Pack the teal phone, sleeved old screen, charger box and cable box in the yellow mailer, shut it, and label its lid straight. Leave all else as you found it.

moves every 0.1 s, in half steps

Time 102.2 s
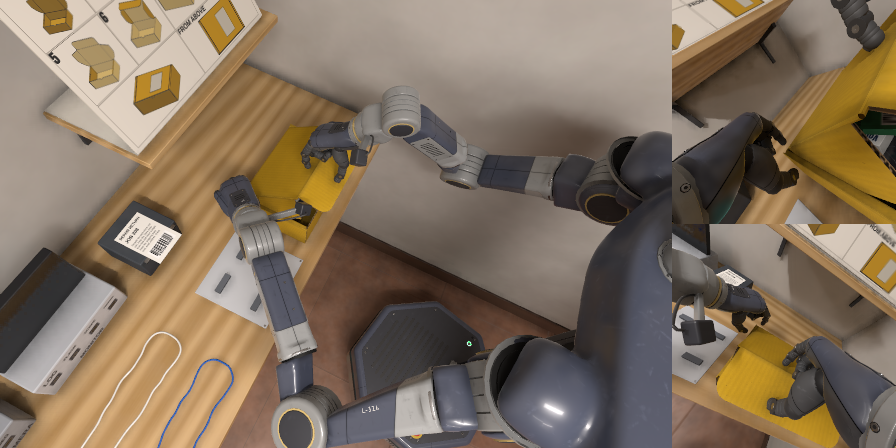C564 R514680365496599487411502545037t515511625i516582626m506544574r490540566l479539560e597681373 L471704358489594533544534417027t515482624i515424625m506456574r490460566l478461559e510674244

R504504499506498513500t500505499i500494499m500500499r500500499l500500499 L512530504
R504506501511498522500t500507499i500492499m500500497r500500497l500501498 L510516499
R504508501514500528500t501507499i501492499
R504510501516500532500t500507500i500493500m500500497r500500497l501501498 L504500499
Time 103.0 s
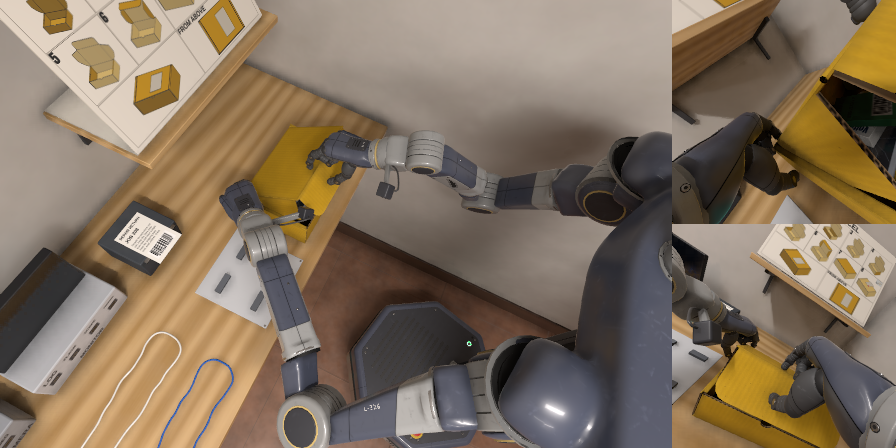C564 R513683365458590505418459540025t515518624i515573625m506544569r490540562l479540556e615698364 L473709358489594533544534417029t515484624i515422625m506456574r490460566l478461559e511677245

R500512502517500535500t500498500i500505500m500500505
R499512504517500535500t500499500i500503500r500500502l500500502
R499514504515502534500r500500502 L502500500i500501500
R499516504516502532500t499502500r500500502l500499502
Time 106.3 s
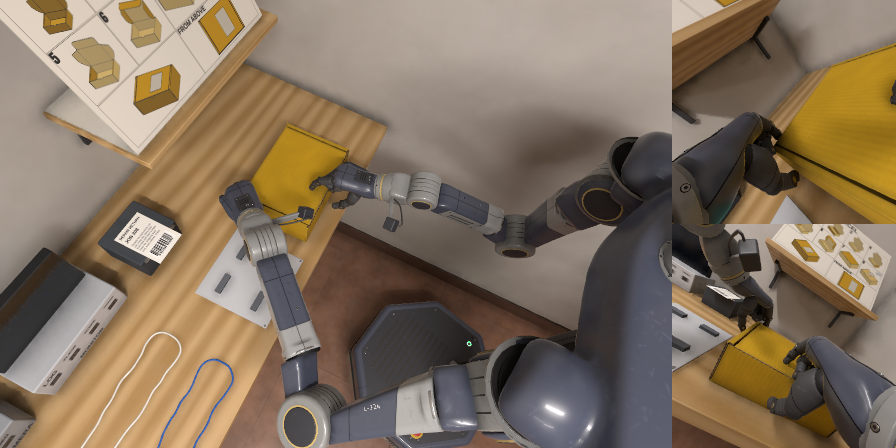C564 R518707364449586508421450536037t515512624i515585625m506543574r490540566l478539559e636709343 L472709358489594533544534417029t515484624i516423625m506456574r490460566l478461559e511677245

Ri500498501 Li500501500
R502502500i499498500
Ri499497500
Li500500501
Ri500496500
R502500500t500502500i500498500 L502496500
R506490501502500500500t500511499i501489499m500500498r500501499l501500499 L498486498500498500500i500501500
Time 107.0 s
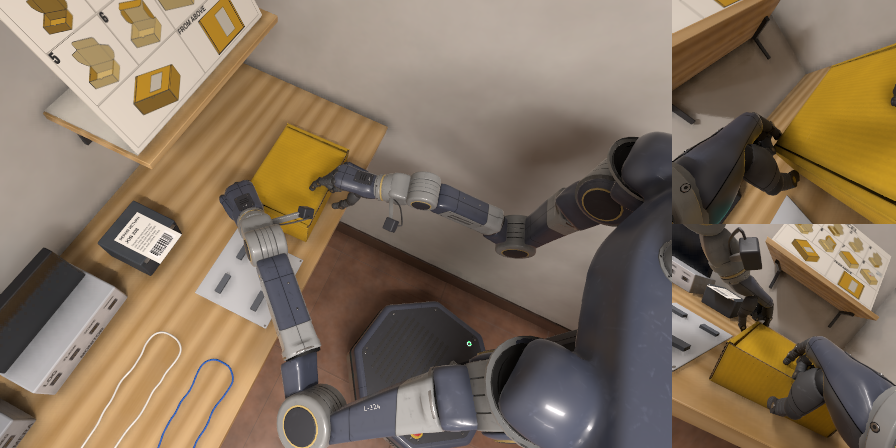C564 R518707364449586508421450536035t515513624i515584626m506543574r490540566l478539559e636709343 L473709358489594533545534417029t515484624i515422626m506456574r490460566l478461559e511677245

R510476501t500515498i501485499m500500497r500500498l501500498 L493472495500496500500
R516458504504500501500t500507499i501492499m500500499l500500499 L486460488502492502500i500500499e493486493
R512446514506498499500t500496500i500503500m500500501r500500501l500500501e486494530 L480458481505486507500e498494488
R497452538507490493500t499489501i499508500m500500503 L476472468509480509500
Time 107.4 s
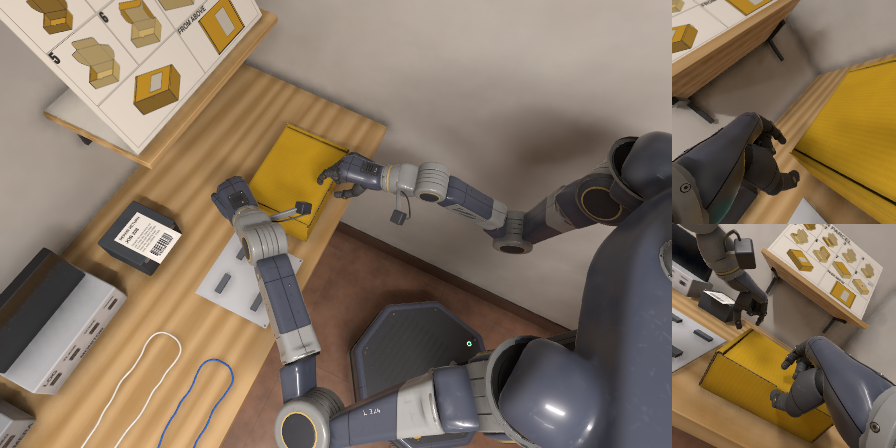C564 R520698367450586510420449532024t515520624i516576625m506543573r490540565l479539559e635708345 L468701355483592534550538422029t515484624i515423625m506456574r490460566l478461559e510675243

R477464563508482485500t500495501i499503501 L472486458512476512500
R465472580507478479500 L468492455514474514500
R460476585505474477500t500505500i500495500 L468494453514474516500t500499500i500501500
R460476587505474477500i500495500 L468494453514472516500
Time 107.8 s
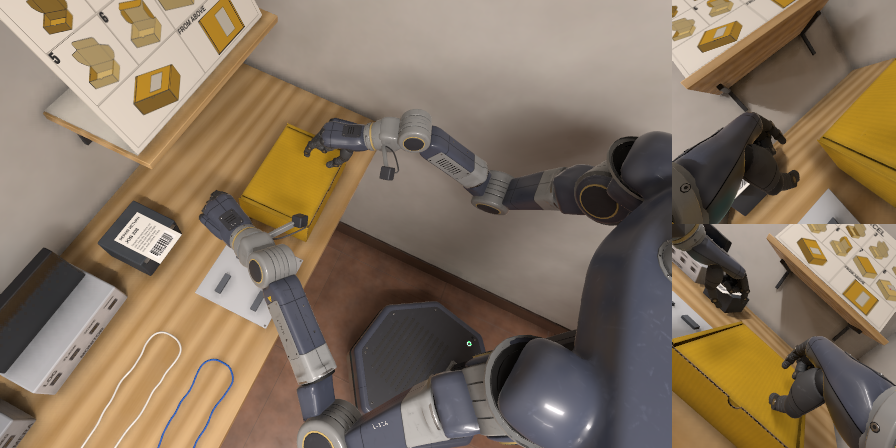C564 R512693384463593507409462515025t515519624i515575625m507543574r490540566l479539559e623699367 L460699345467586539559551438029t515484624i515423625m506456574r490460566l478461559e520686238

R460476587507474477500t501508499i501493499m500500499 L468494453514472516500
R460476585507474477500t500503500i500497500m499500500 L468494453516472516500
R463478580505476478500t500503500i500496500 L468494453516472516500t500499500i500501500
R472482559504482484500t500502501i500497501 L468496453514472516500i499500500
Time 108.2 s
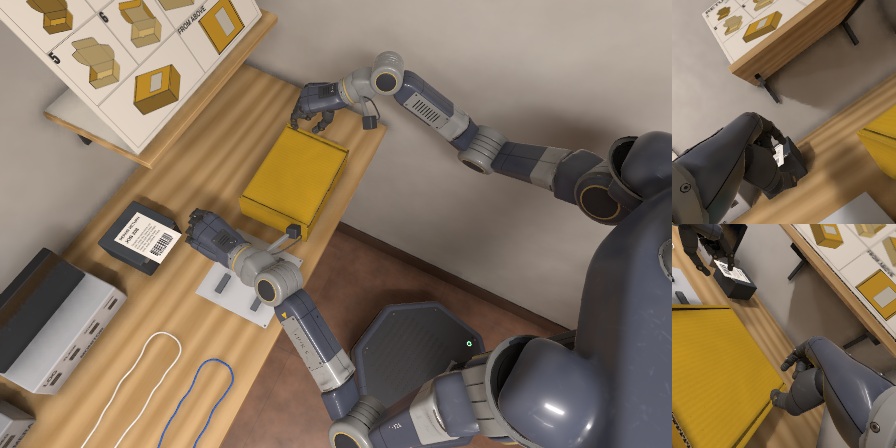C564 R504689403479597506402479496018t515524624i515570625m506543574r490540566l479539559e609680384 L452697335449576539564564458028t515483624i515424625m506456574r490460566l478461559e534697239

R483488536503488490500t500503500i500496500 L468494453514472516500
R494494515t500503499i500495499m501500500 L468494453514474514500
Rt501514497i502485496m501500498r500500498l500500498 L472496458512476514500e537520525
Rt500504499i500495499m500501500r499500500l500499500 L478496469511480512500i501500500
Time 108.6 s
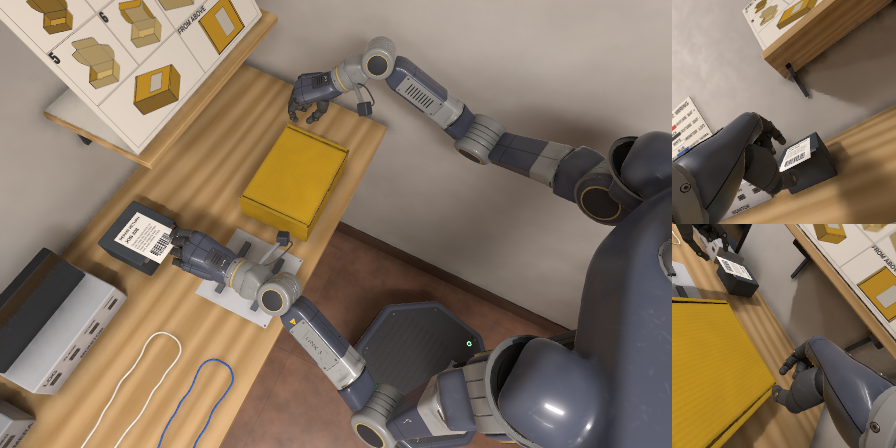C564 R503688406481598506402482492004t516533623i517559623m507543573r490540565l479539558e605673387 L444696325434567535563574477027t515483624i514423625m506456574r490460566l478461559e545704245

Rt501511497i501490497m500500498r500500498l500500499 L487496480507488507500
Rt499493502i498508502m500500501r500500502l500500501
L501500496500498502500
hold
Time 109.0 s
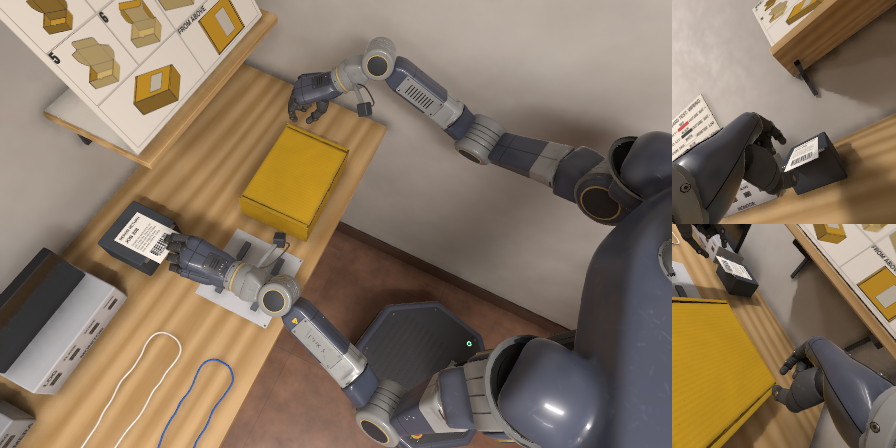C564 R503688406481598506402482492011t515529624i515565625m506543574r490540566l479539559e605674387 L443696323431564534562576481027t515483624i515424625m506456574r490460566l478461559e547705247

hold
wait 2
L500496498
hold
L502496498
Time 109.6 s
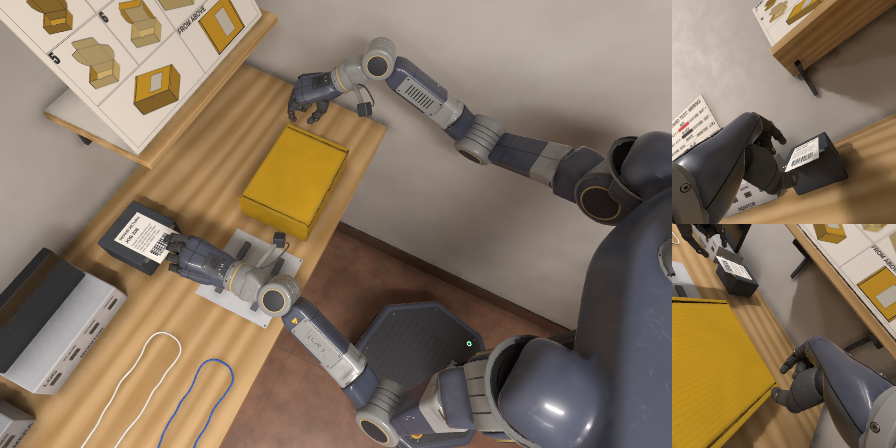C564 R503688406481598506402482492013t515527624i515566625m507543574r490540566l479539559e605674387 L443696323431564534562576481027t515483624i515424625m506456574r490460566l478461559e547705247

hold
hold
L502500500
L496508501
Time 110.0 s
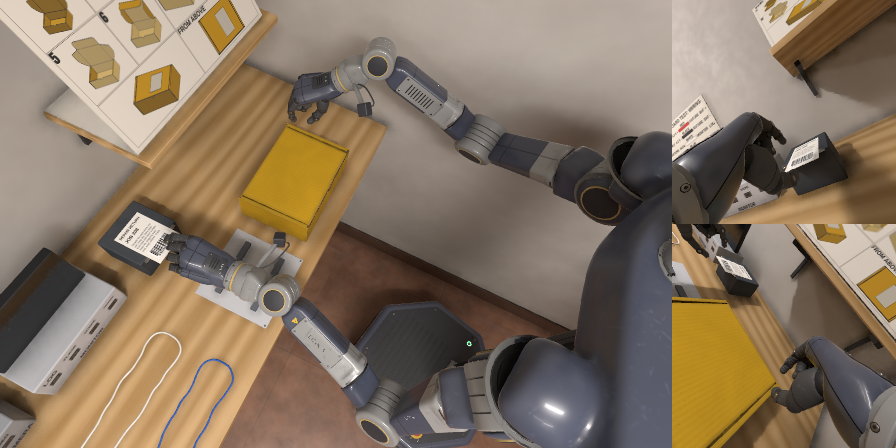C564 R503688406481598506402482492013t515527624i515566625m507543574r490540566l479539559e605674387 L443696324431564534562576481027t515483624i515424625m506456574r490460566l478461559e547705247

L489516505
L481526509
L474534515
L472528514
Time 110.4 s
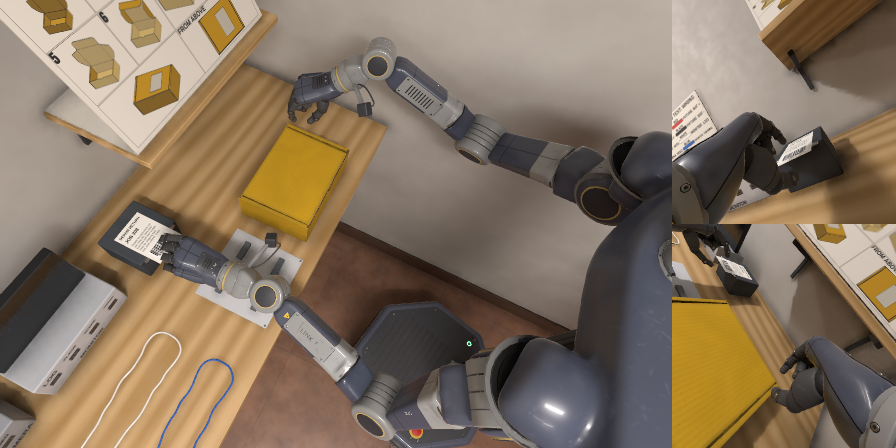C564 R503688406481598506402482492013t515527624i515566625m507543574r490540566l479539559e605674387 L438703326431564534562576481027t515483624i515424625m506456574r490460566l478461559e545704249

L476516513
L483506508
L489498505
hold
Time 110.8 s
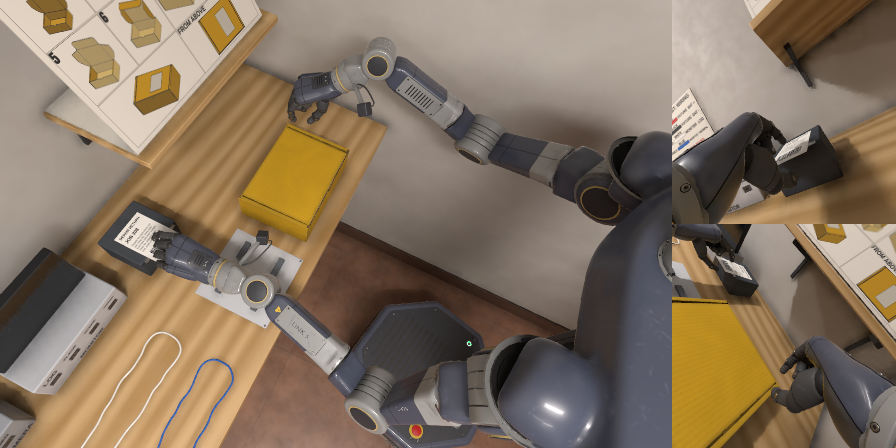C564 R503688406481598506402482492013t515527624i515566625m507543574r490540566l479539559e605674387 L434704328431564534562576481027t515483624i515424625m506456574r490460566l478461559e542703252

L500498500
L502498498500498500500t500496500i500504500
L502498498i500505500
Lt500496500
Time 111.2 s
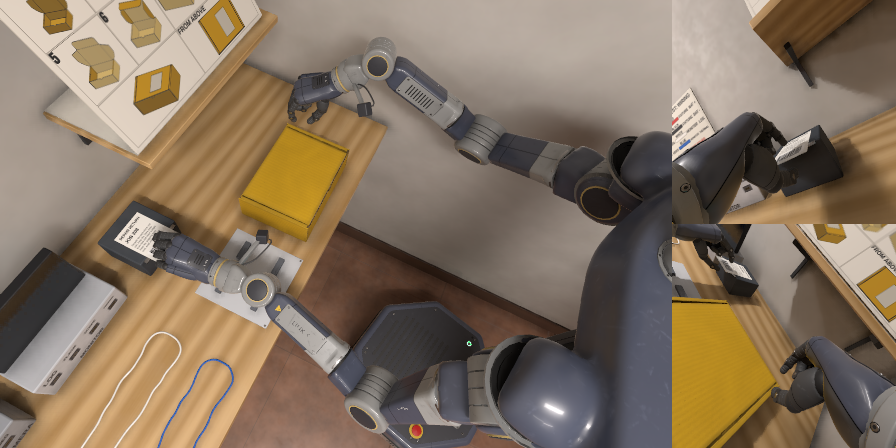C564 R503688406481598506402482492013t515527624i515566625m507543574r490540566l479539559e605674387 L434704328431564533562576482022t515479624i516427625m506456574r490460566l478461559e542703252

Lt500496500i500505500
Li500505500
Lt500497500i500505500
Lt500497500i500505500
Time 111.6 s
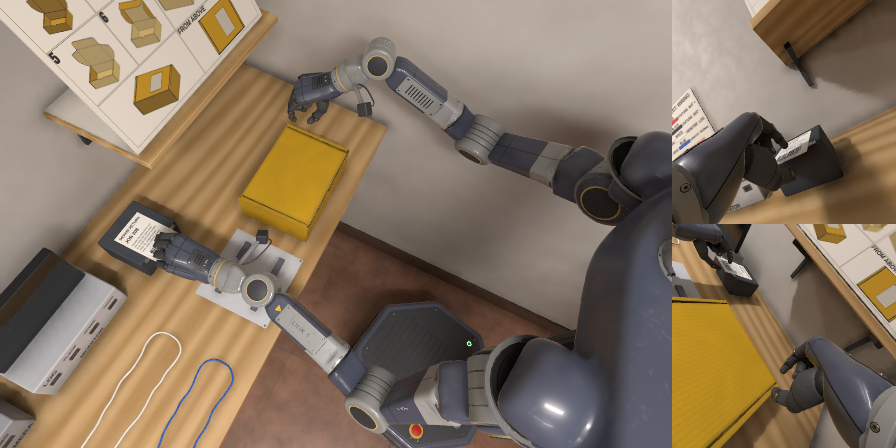C564 R503688406481598506402482492013t515527624i515566625m507543574r490540566l478539559e605674387 L434704328431564533562576482016t515476624i516433625m506456574r490460566l478461559e542703252

Lt500496500i500505500
Lt500496500i500505500
Lt500496500i500505500
Lt500496500i500505500
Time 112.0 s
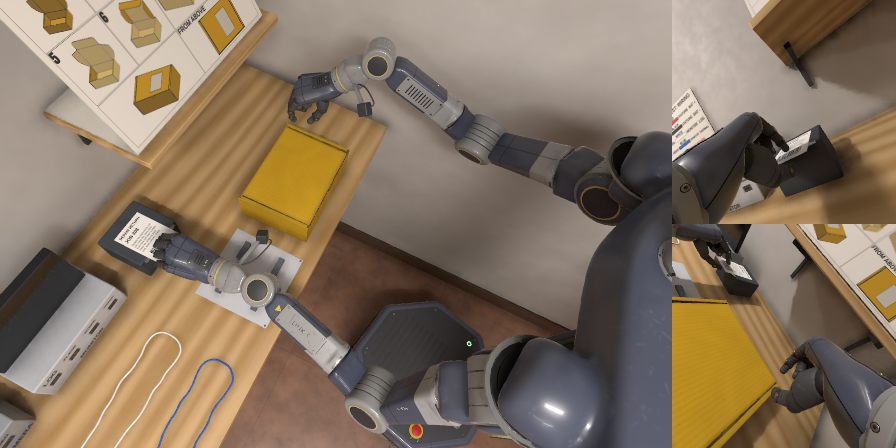C564 R503688406481598506402482492013t515527624i515566625m507543574r490540566l479539559e605674387 L434704328431564533562576482008t515471624i516439626m506456574r490460566l478461559e542703252

Lt499496500i500505500
Lt500496500i501505500
Lt500496500i501506500
Lt500496500i501506500
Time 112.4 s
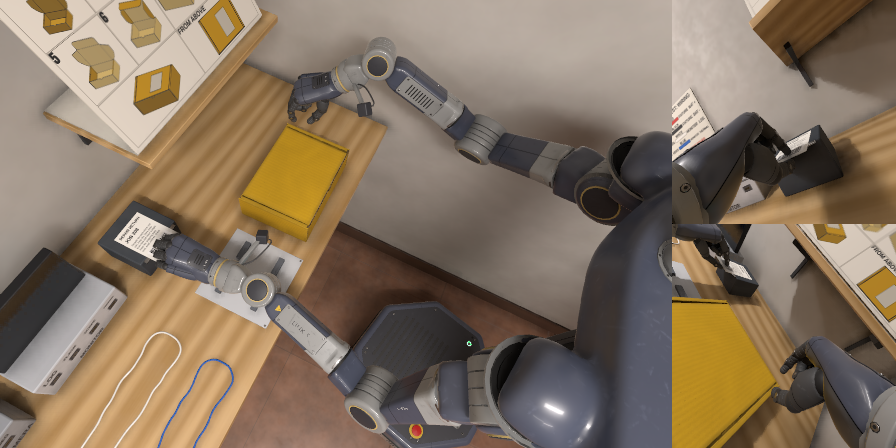C564 R503688406481598506402482492013t515527624i515566625m507543574r490540566l479539559e605674387 L434704328431564533562576482001t515466624i516445626m506456574r490460566l478461559e542703252

Lt500496500
Lt500495500i500501499
Lt500498500i500504499
Lt500493498i501509497m500500499r500500499
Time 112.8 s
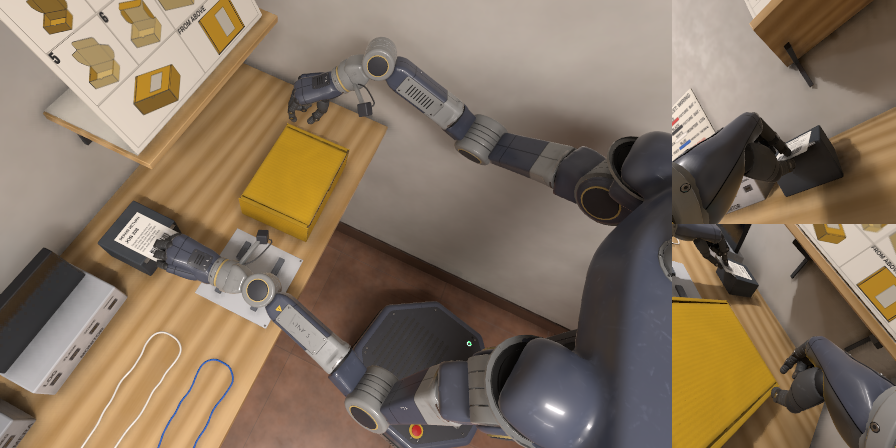C564 R503688406481598506402482492013t515527624i515566625m507543574r490540566l478539559e605674387 L434704328431564533562576482000t515466625i516447626m506456574r490460566l478461559e542703252

Lt501487495i502514495m500500497r500500497l501500497
Lt502484494i503516494
Lm500500497r500500497
L502500498500500500500t501489496m500500497r500500497l501500498
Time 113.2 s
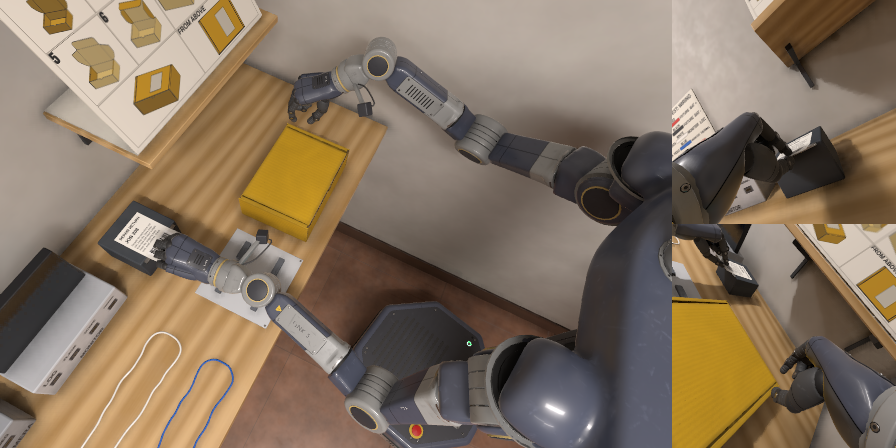C564 R503688406481598506402482492013t515527624i515566625m507543574r490540566l479539559e605674387 L434703328431564533562577482000t516462623i518448626m506456571r490460563l479461556e542703252

L504496499m500500497l500500498
L510488497502500502500m500500497r500500497l500500498
L515478496503500505500i501516493m500500497r500500497l500500498
L521462493505502509500m500500497l500499498
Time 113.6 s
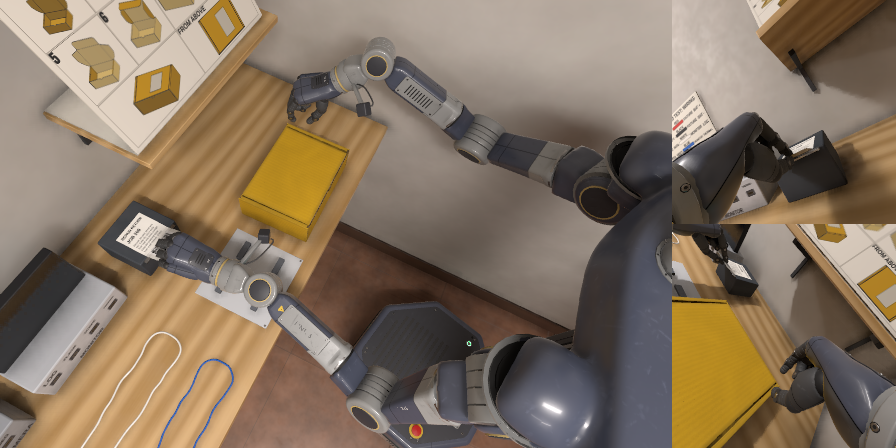C564 R503688406481598506402482492013t515527624i515566625m507543574r490540566l479539559e605674387 L435700327429561535560578483000t515462623i518452625m506456567r491460559l479461553e543704252

L524450489505502511500i501513494m500500497r499499498l500499498
L524444487506500513500e512504489
R500500500 L528440486506500513500t503489496i502511495m500499498r500499498l500499499
L541436483505500511500
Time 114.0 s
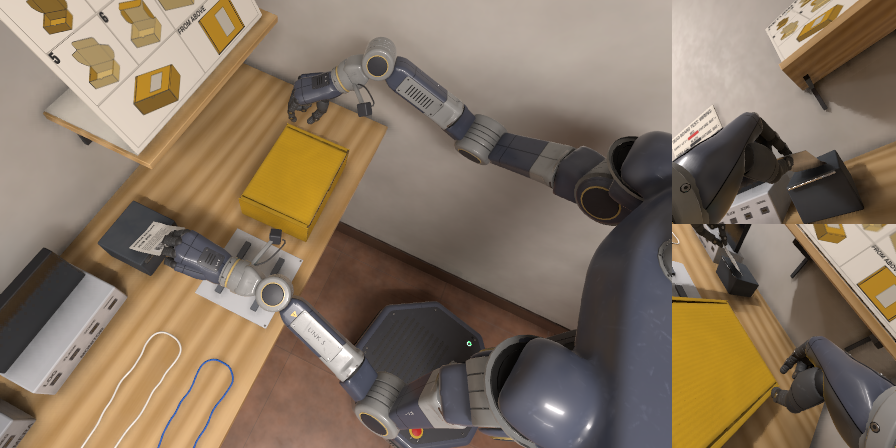C564 R503688406481598506402482492013t515527624i515566625m507543574r490540566l479539559e605674387 L441687325424553537552584486000t515461623i518451625m506455564r490459557l478459552e547705250

L555440483505500507500
L568454507503500505500m500500499r499498499l500499499
L574472536501498504500
L577488559
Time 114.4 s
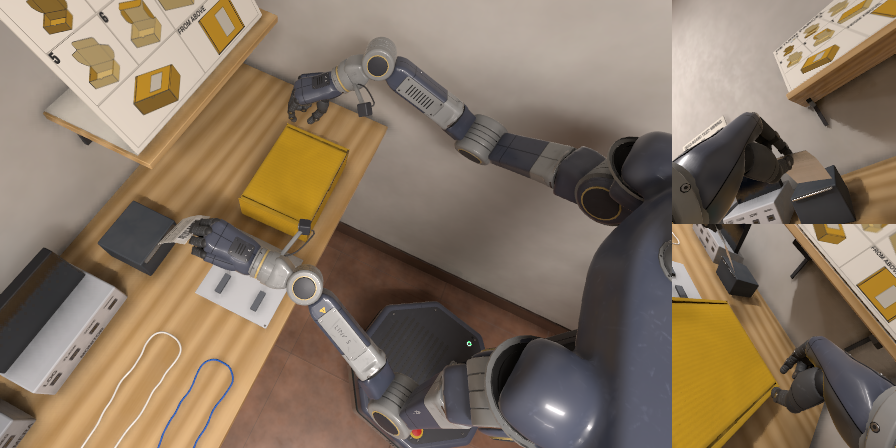C564 R503688406481598506402482492013t515527624i515566625m507543574r490540566l478539559e605674387 L455679329422550538549586488000t515461623i518451625m506455563r490458556l478458551e554707250

L577498571
L576500575
L577500573502498502500
L577500573e474492527
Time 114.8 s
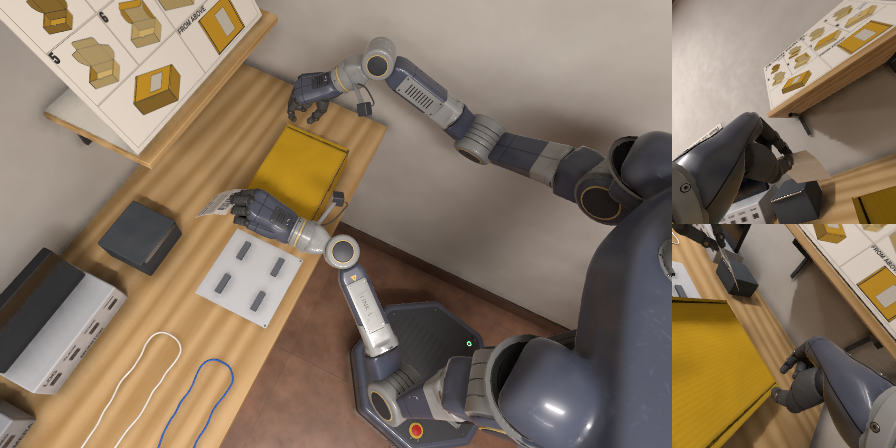C564 R503688406481598506402482492013t515527624i515566625m507543574r490540566l479539559e605674387 L472679345421549537548587489000t515461623i518451625m506455563r490457556l478458551e554707255

L579500573
L577500573
L578500575500500502500
L579500573
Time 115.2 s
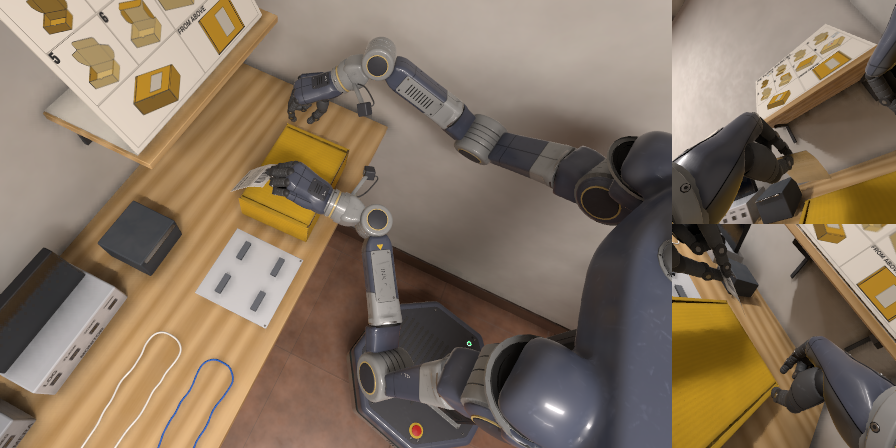C564 R503688406481598506402482492013t515527624i515566625m507543574r490540566l478539559e605674387 L489679362420548537547587490000t515461623i518451625m506455563r490457556l478458551e548705264

L579498573500498502500
L577498571
L571500568
L555500552500500500500
